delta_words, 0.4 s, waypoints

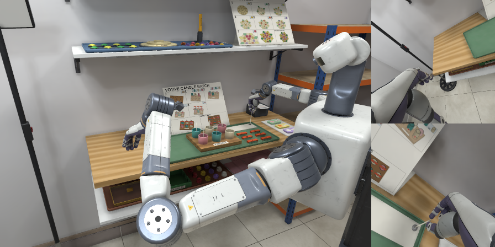R 445 566 1564, -2 100 6, -40 -7 92, 1, tips 15 35 125, 16 59 126, 6 44 74, -10 40 66, -21 39 59. L -138 440 780, 0 100 0, 73 0 -68, 96, tips 15 12 123, 21 -106 124, 4 -106 125, -12 -107 122, -28 -104 102. Base. Camera 675, 1 39 92, 100 -2 0

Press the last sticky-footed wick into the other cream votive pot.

R down 11 tipaway 0 close 1t500507499i501493499m500500500r500500500l500500500 L right 0 B500500500
